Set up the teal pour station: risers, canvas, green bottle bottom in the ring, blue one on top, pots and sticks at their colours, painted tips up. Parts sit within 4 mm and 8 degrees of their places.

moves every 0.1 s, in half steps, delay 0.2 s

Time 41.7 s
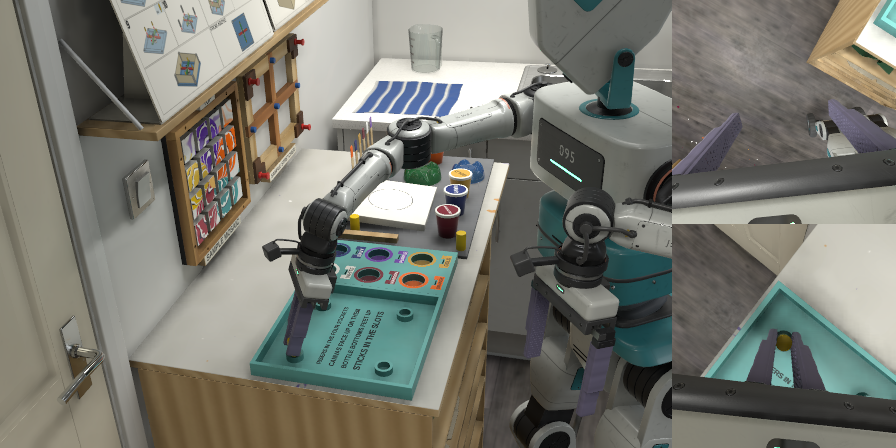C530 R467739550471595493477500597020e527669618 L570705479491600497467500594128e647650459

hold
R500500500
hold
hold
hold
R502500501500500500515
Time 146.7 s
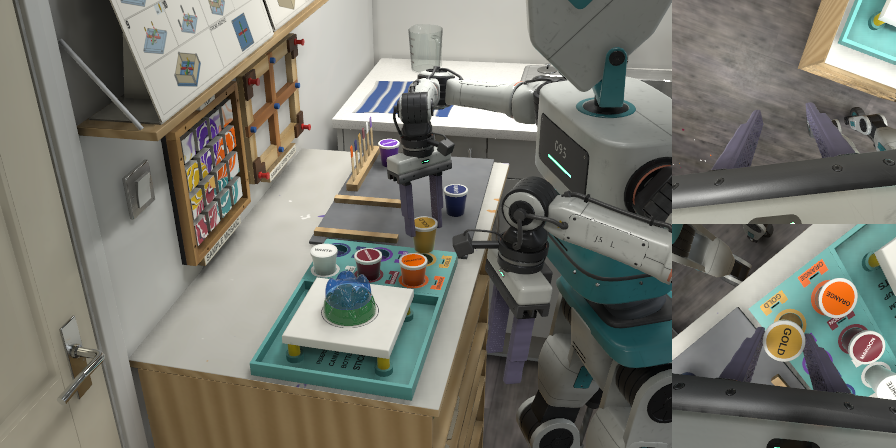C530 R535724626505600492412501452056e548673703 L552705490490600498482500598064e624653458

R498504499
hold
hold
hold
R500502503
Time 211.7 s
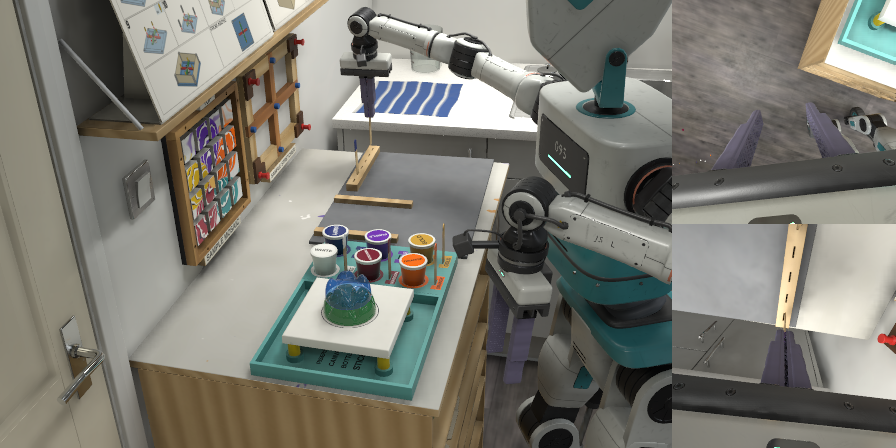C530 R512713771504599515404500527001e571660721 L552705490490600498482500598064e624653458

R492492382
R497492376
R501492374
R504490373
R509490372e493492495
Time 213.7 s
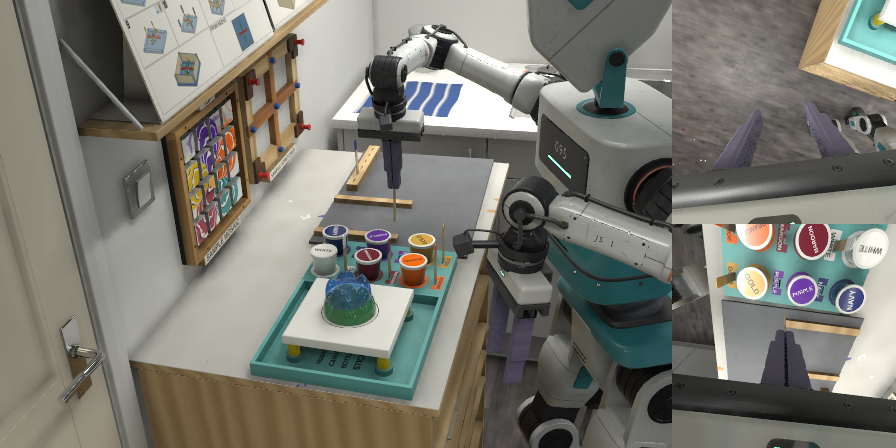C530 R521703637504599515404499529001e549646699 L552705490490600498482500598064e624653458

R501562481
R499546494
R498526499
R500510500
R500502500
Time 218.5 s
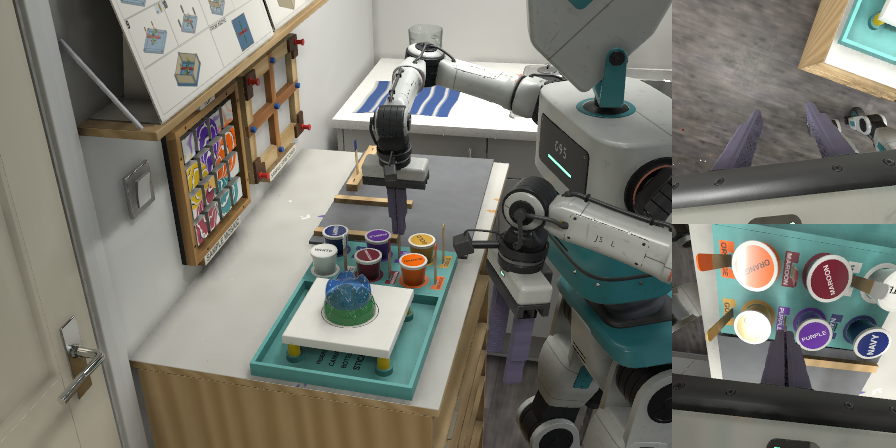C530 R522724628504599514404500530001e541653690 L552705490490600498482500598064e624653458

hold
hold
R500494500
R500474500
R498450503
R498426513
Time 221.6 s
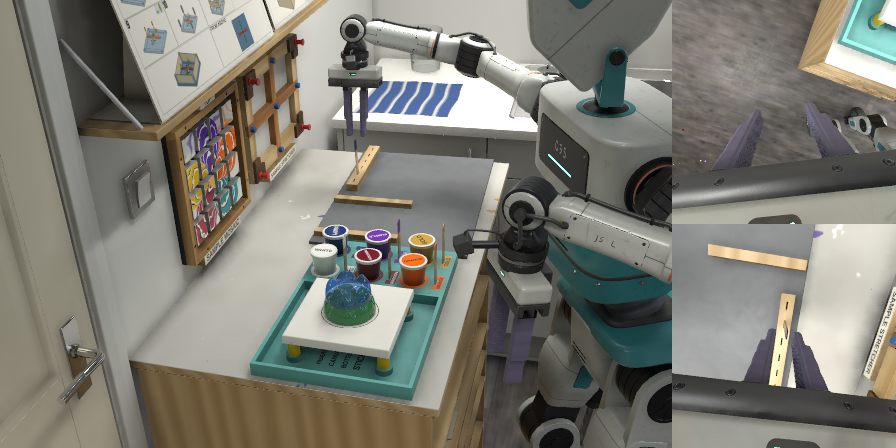C530 R502712735498599490404501527024e575660723 L552705490490600498482500598064e624653458

R498504499
R497520498
R497536498
R498542499
R498538499
R500526500
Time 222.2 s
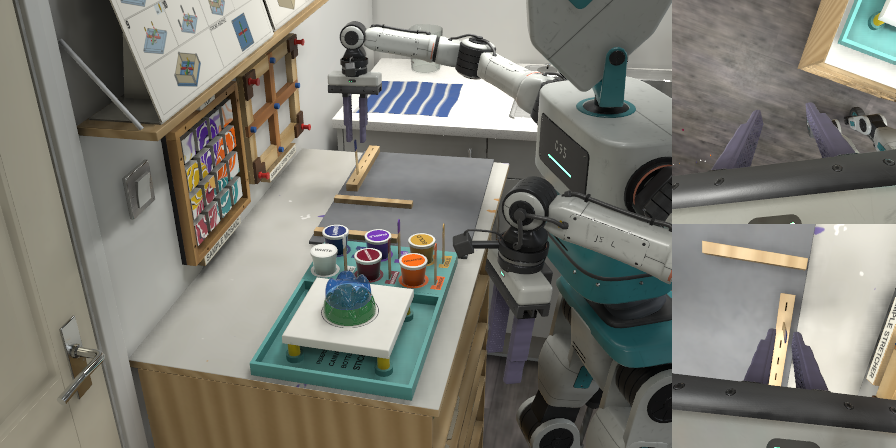C530 R501716735498600491404501527024e575661723 L552705490490600498482500598064e624653458

R500514500499500502476
R500506500
hold
hold
hold
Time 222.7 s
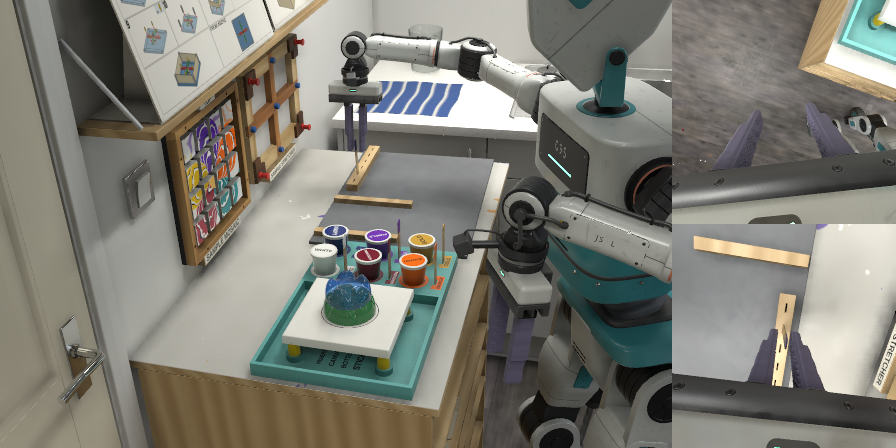C530 R501722735497599490404500527008e576663724 L552705490490600498482500598064e624653458

hold
R500496500
R500486500
R500472500
R500460500
R499456494
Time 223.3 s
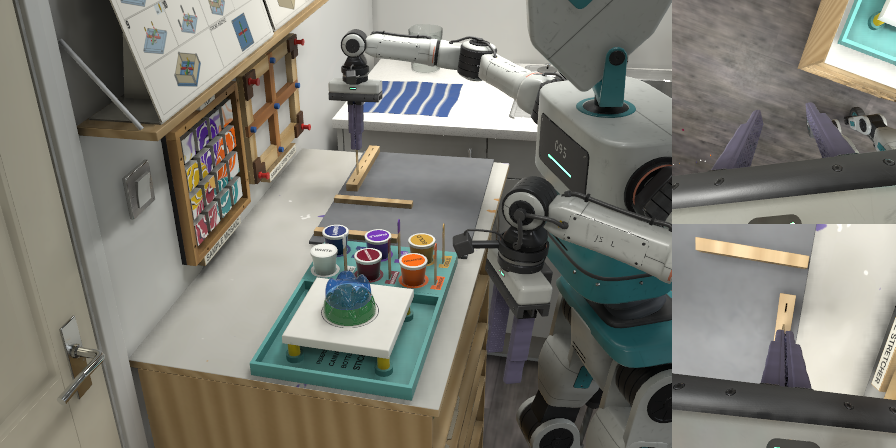C530 R501721735497599490404500527001e576663724 L552705490490600498482500598064e624653458

R498470472
R499486443
R498490413
R497488393
R497486386e493490495
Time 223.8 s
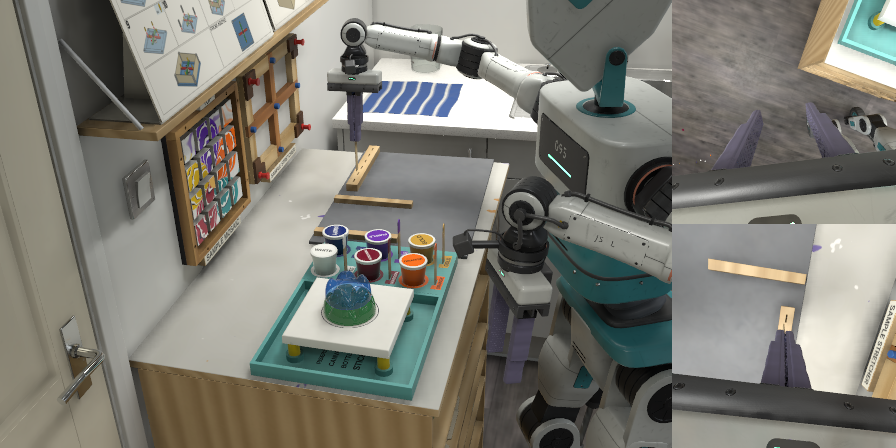C530 R501712728497599490404500527001e576661723 L552705490490600498482500598064e624653458

R497486383
R496486380500502500500
R498488381
R497486383498500499500
R496486384
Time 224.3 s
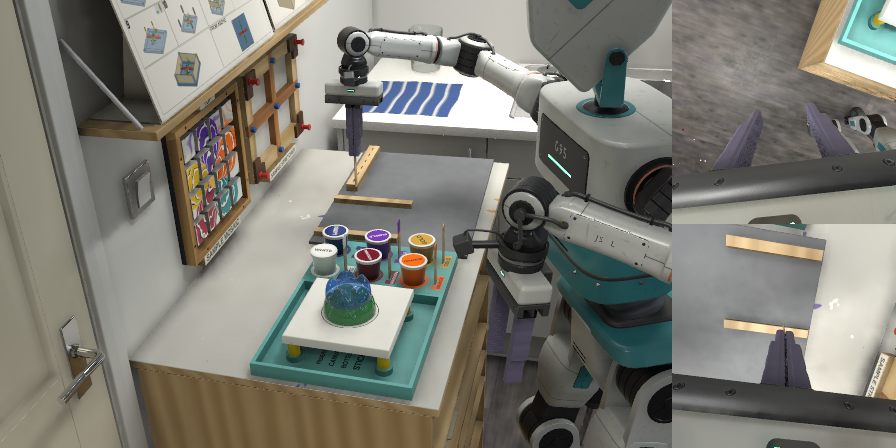C530 R500709694497600491404499528001e573660722 L552705490490600498482500598064e624653458

R497486383e456478469
R497486383e453472462
R497486383498502499500
R497488383
R497490383
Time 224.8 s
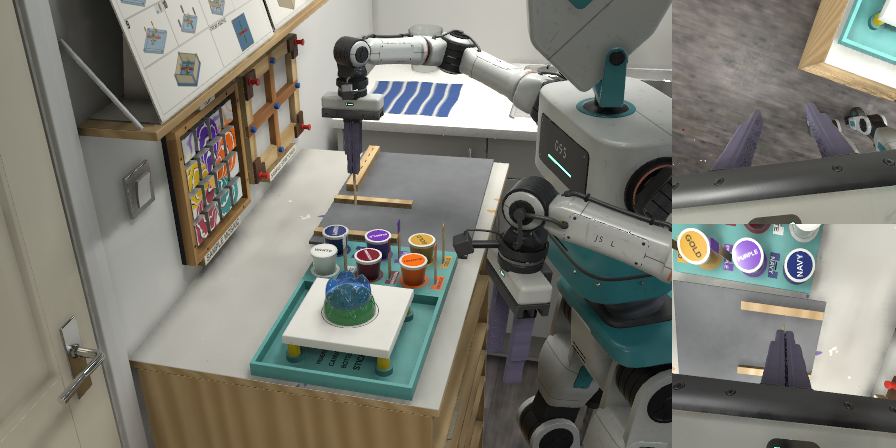C530 R499705662497600491404500528001e561654714 L552705490490600498482500598064e624653458

R497502393
R498534423e469498464
R498562457
R499560484
R500544497
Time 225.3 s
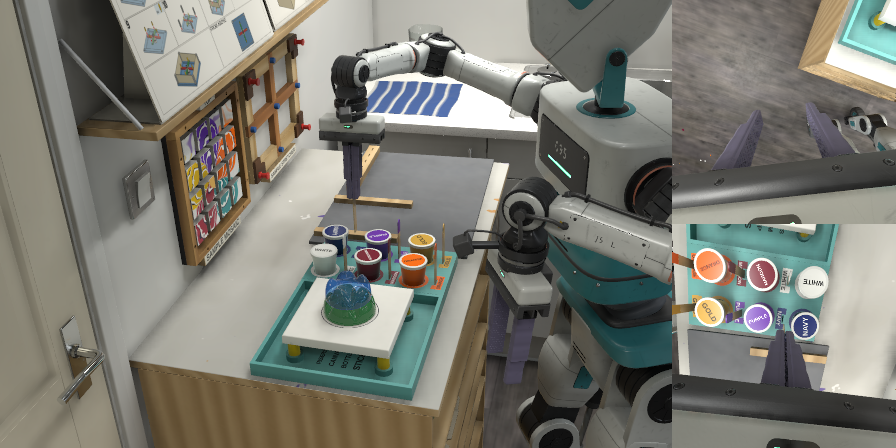C530 R499706636498600491404500529001e548651700 L552705490490600498482500598064e624653458

R500524500499500502500
R500510500
hold
hold
hold
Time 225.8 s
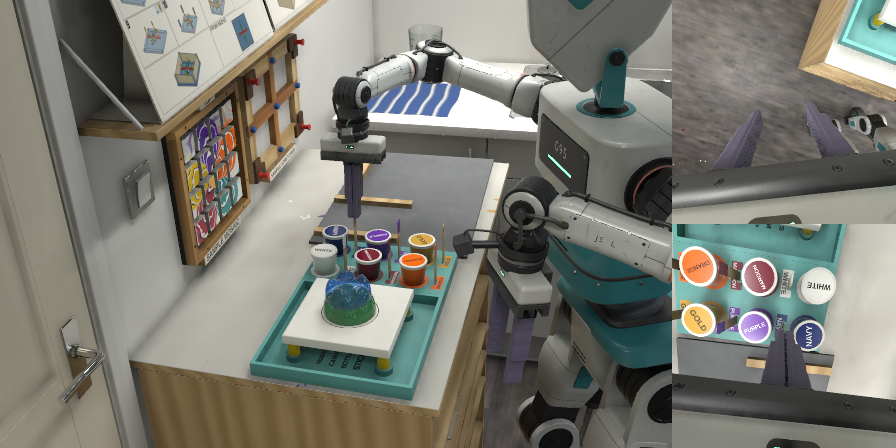C530 R499717634497600491404500529001e547655700 L552705490490599498482500598064e624653458

hold
R500502500
R500504500
R502506501
R502508501
R500510500
R500510500
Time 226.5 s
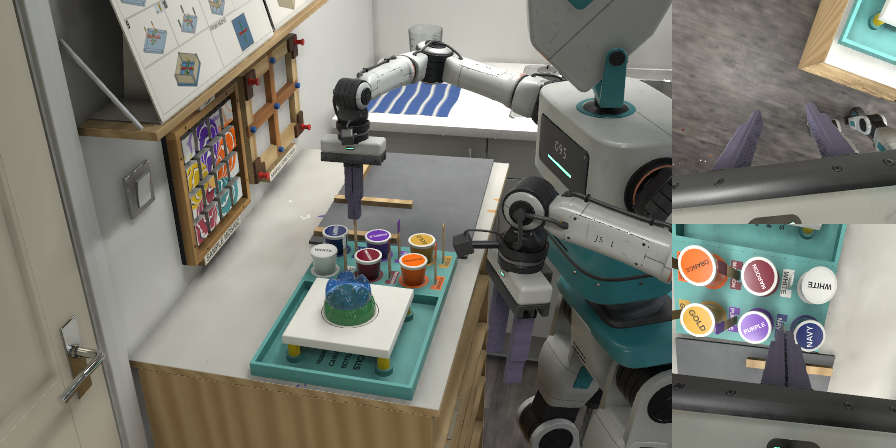C530 R499718634497600491404500529001e547655700 L552705490490600498482500598064e624653458

R500512500
R500512500
R500512500
R500512500
R500512500
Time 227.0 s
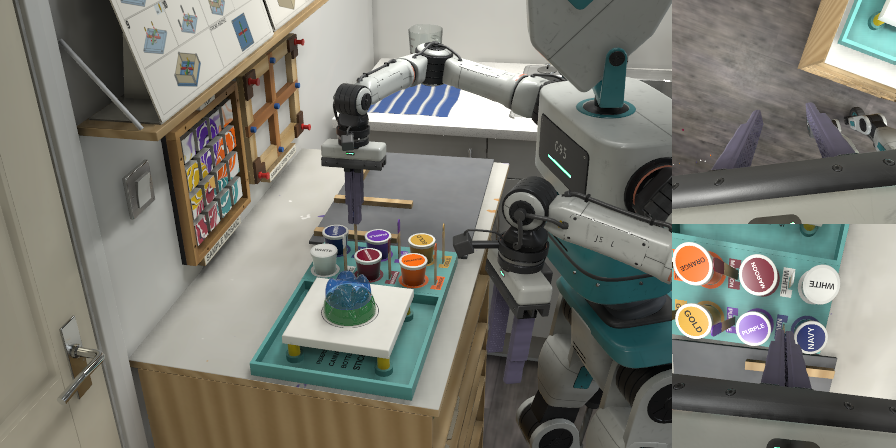C530 R499721634497599490404500529001e547656700 L552705490490600498482500598064e624653458

R500510500
R500508500
R500506500
hold
hold
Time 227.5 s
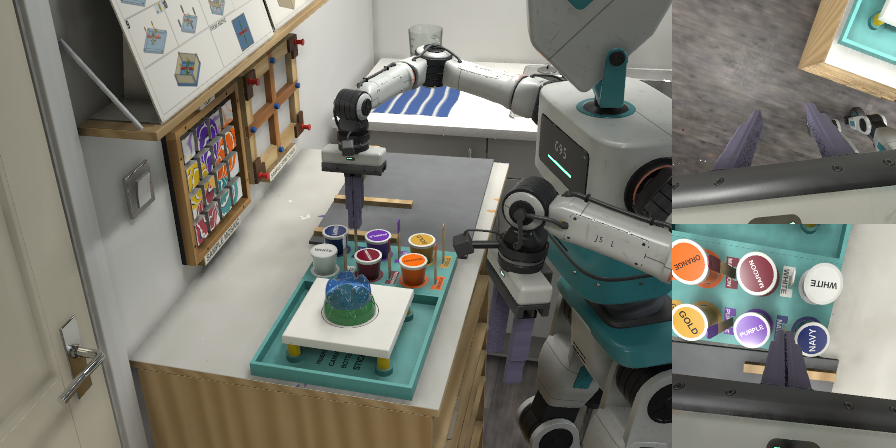C530 R499723634497600491404500529001e547657700 L552705490490600498482500598064e624653458

R500500500500500500515
hold
hold
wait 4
R500482500
R500460500500500500540
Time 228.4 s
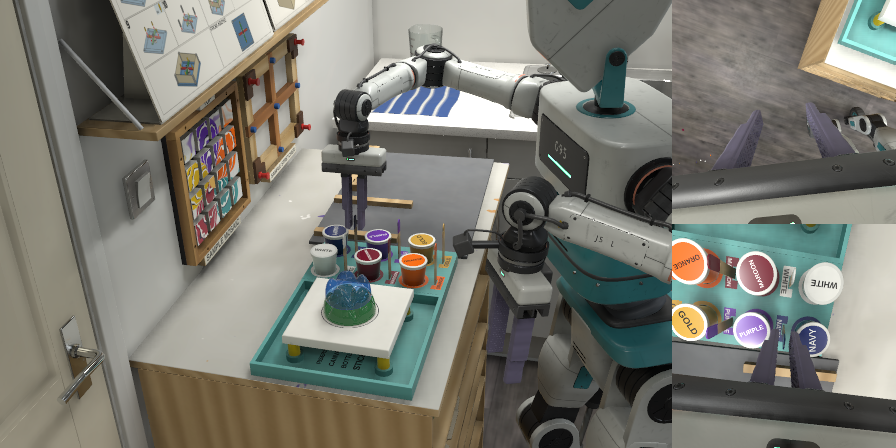C530 R499724634497600491404500529016e547657700 L552705490490600498482500598064e624653458

R503432500500500500540e504470498
R508412503500500500540e505462496
R530416516500500500540e518468513
R559434531500500500540
R576450541500500500532
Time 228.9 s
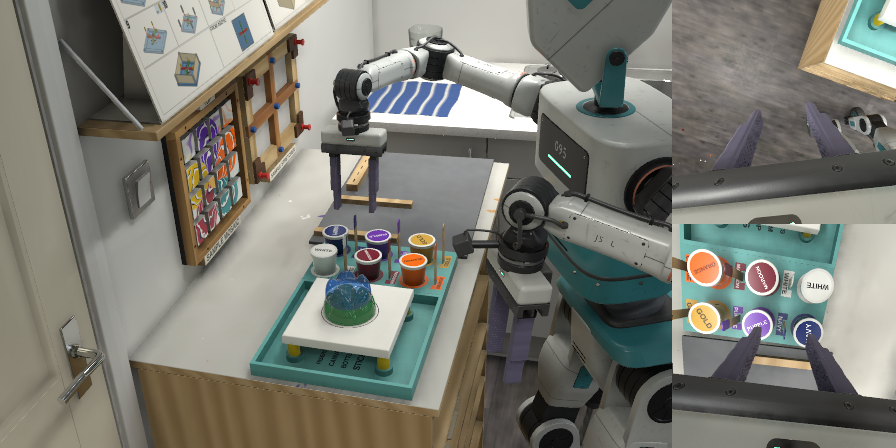C530 R500710635497599490404500529076e548652700 L552705490490600498482500598064e624653458

R583458546
R584464544
R580466542
R565478533
R544496524
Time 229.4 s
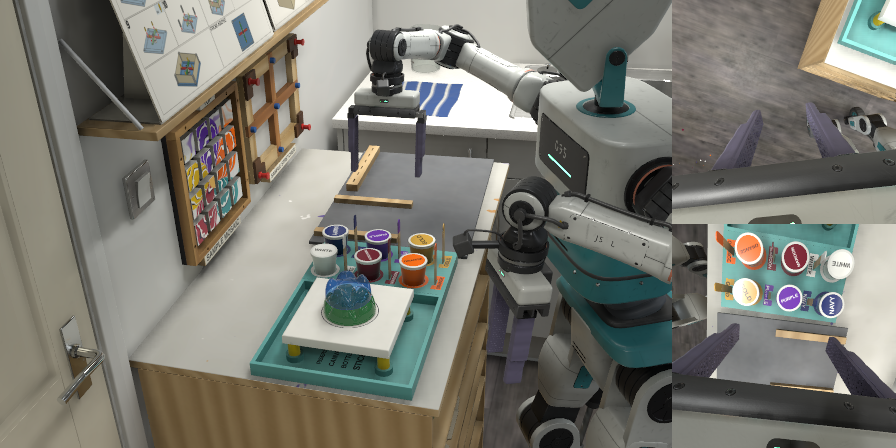C530 R519696645496599490404499529128e561651712 L552705490490600498482500598064e624653458

R525504513
R511504505
R503504502
R502502501
hold
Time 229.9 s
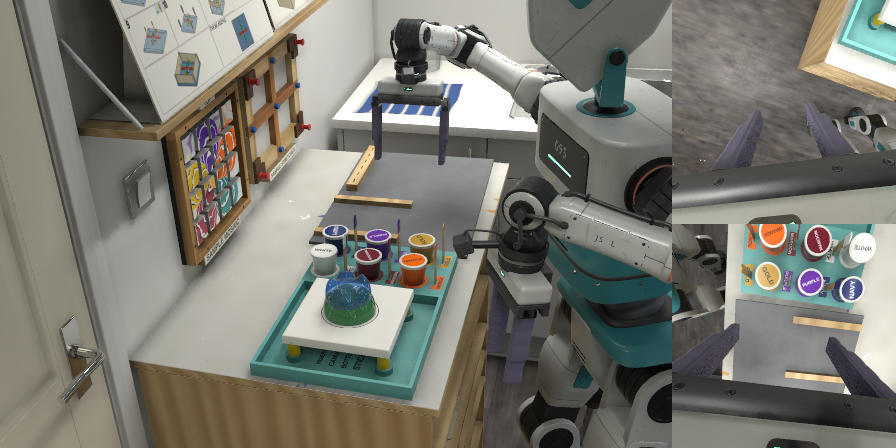C530 R530693651496599490404499529128e568653718 L552705490490600498482500598064e624653458

hold
hold
hold
hold
hold
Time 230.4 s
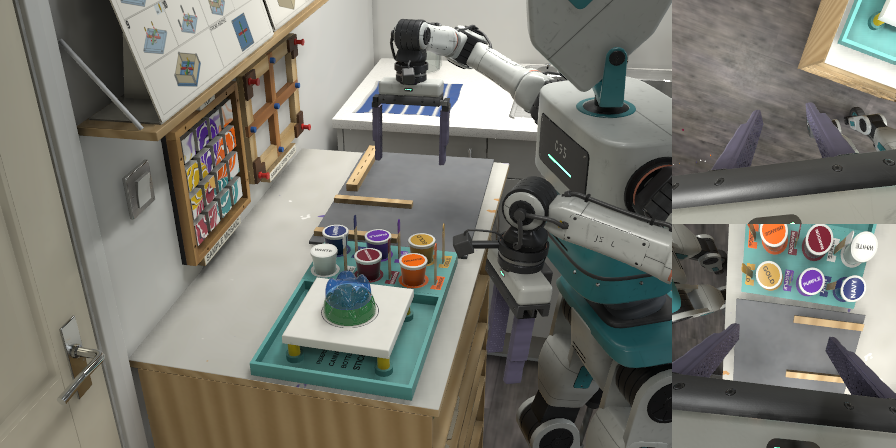C530 R530694651497599491404500529128e568653718 L552705490490600498482500598064e624653458

hold
hold
hold
hold
hold
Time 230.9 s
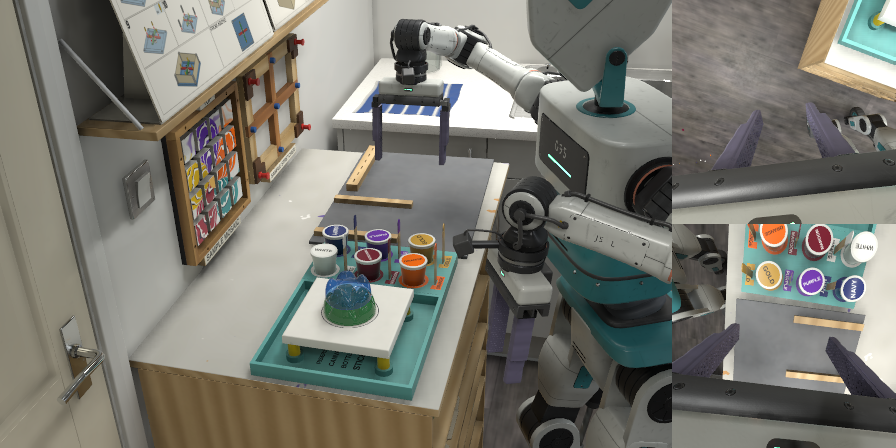C530 R530694651497600490404500529128e568653718 L552705490490600498482500598064e624653458

done
